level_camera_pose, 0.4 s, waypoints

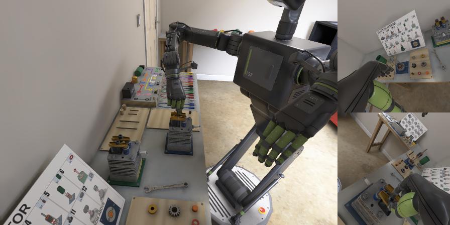R 53 474 716, -1 100 -1, 22 -1 -98, 1, tips 14 35 124, 16 59 126, 7 44 68, -10 40 61, -21 40 55. L 259 312 328, 0 100 0, 90 0 43, 96, tips 15 12 123, 21 -106 124, 4 -106 125, -13 -107 122, -28 -104 102. Base. Camera 652, 1 56 83, 100 -2 0
R513619429499600499522499402001t500500500i500500500m500500500r500500500l500500500 L565578332500600500590500543096t500500500i500500500m500500500r500500500l500500500 B500500500

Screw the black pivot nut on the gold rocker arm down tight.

R513619429500600499471499404000t504514495i503483493m500500496r500501497l500501497
